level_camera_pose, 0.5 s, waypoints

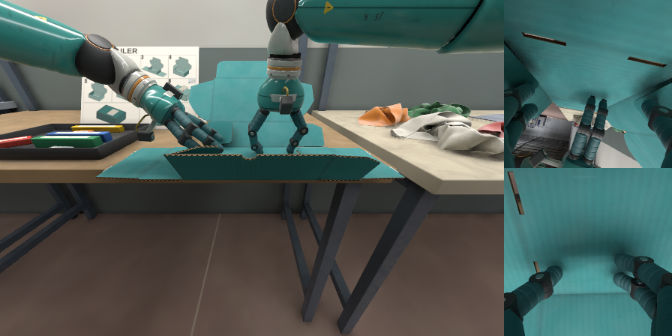R 54 142 370, -1 99 15, -100 -1 -3, 55, tips 0 -36 146, 12 36 146, -12 35 147. L -79 121 342, 77 63 1, -11 11 99, 114, tips 0 67 145, 12 -64 146, -12 -63 147. Base. Head 0 28. Camera 963, 0 47 88, 100 0 0
R514535343499599515400499497055t500500500i500500500m500500500 L480530336577563501489511599114t500500500i500500500m500500500 B500500500 E500500

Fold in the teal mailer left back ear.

R513538342501599515400502497063t500501500i500516503 L480531336577563501489511599118t500501499i500497499
